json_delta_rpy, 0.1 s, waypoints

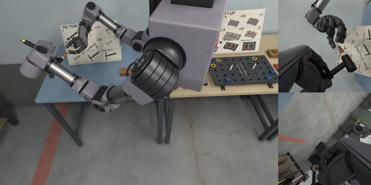R 617 -45 1220, 58 79 -19, -79 49 -38, 21, tips 15 28 124, 22 64 125, 5 65 125, -11 40 66, -27 37 59. L 682 42 1243, 71 -37 -60, 14 91 -39, 14, tips 15 -31 124, 22 -60 125, 5 -60 125, -12 -60 121, -30 -55 109. Base. Camera -70 531 1803, 29 -56 -78, -92 -38 -7

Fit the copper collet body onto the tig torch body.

{"right": {"position": {"x": 0.3, "y": 2.2, "z": -1.0}, "rotation": {"roll": 0.0, "pitch": 0.4, "yaw": -0.8}, "thumb": {"thumb_x": 0.0, "thumb_y": 0.4, "thumb_z": 0.1}, "index": {"index_x": 0.0, "index_y": 1.4, "index_z": 0.0}, "middle": {"middle_x": 0.0, "middle_y": -1.4, "middle_z": -0.4}, "ring": {"ring_x": 0.0, "ring_y": -1.0, "ring_z": 0.1}, "little": {"little_x": -0.2, "little_y": 0.8, "little_z": 0.1}}, "left": {"position": {"x": 0.4, "y": 0.6, "z": 2.0}, "rotation": {"roll": 0.0, "pitch": -0.2, "yaw": -0.2}, "grip": 0.00, "thumb": {"thumb_x": 4.7, "thumb_y": -38.9, "thumb_z": -19.0}, "index": {"index_x": -2.0, "index_y": 22.8, "index_z": -10.1}, "middle": {"middle_x": 0.0, "middle_y": 11.8, "middle_z": -5.3}, "ring": {"ring_x": -0.9, "ring_y": 2.7, "ring_z": -1.0}, "little": {"little_x": -0.4, "little_y": 0.1, "little_z": 0.0}}}
